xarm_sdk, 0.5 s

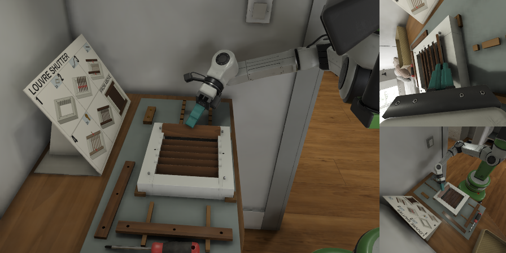R 675 -270 73, 49 60 -63, -6 -70 -71, 5. Base. Camera 706 558 617, -3 -83 -56, -100 2 2
arm.set_servo_cartesian([675.5, -269.9, 73.4, -131.8, -18.2, -23.9])
arm.set_gripper_position(42)
base.move(0.0, 0.0, 0.0)

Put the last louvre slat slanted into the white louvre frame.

arm.set_servo_cartesian([675.5, -270.2, 73.3, -131.9, -18.3, -23.9])
arm.set_gripper_position(178)
base.move(0.1, 0.0, 0.0)
